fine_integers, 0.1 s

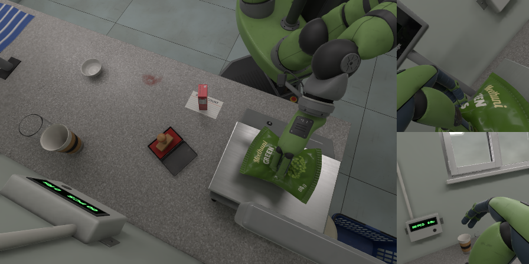R 589 12 365, 17 78 -60, 92 9 39, 118, tips 15 -28 141, 23 110 144, 6 110 144. L 414 603 184, 0 34 -94, -81 -55 -20, 36, tips 15 -9 146, 23 -60 144, 7 -59 145. Camera 630 635 714, -7 -33 -94, -94 35 -5
58923,1162,36459,-15087,-20194,-11491,11810,1507,-2774,14082,2316,11015,14384,617,11043,14375,41410,60334,18407,-25155,12875,2296,3568,1540,-901,14606,2293,-6010,14442,667,-5928,14511

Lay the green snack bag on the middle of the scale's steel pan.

58944,1143,36444,-15081,-20193,-11502,11810,1507,-2774,14083,2316,11015,14384,617,11042,14376,41079,60877,16806,-25361,12392,2487,2036,1542,-1175,14598,2332,-5715,14387,646,-5581,14366
